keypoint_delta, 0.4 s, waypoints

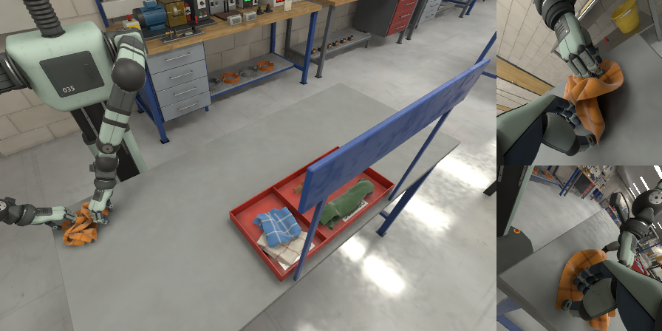R -637 757 457, 0 100 0, 85 0 53, 27, tips 13 19 105, 17 59 105, 3 58 105, -10 59 102. L -514 757 497, 0 100 0, 31 0 95, 28, tips 13 -19 104, 18 -60 105, 3 -60 105, -11 -60 102. Base. Camera 770, -1 72 69, 100 1 0

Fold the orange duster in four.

R499502500512500507489500493t500508500i500493500m500492500r500490500 L500503500494499479508500522t500494500i499509500m500509500r500509500 B500500500
